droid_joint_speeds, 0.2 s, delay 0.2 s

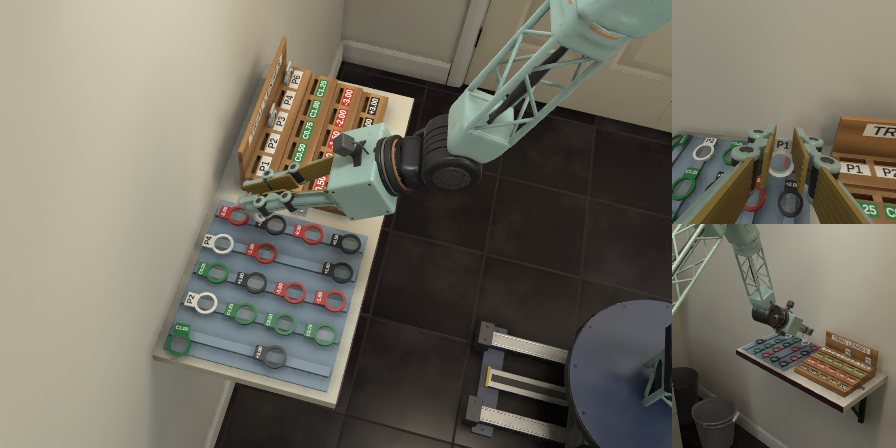R joints -10 46 115 3 -39 8, 999 159 109, 84 12 -54, 5 -99 -13, 22. Torso joints 170. Base. Camera 784 750 1146, 7 -48 -87, -97 -24 6

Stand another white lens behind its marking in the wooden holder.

[0.13, 0.31, 0.11, 0.06, -1.09, -0.18, 0.93, 0.000, 0.000, 0.000, 0.00]
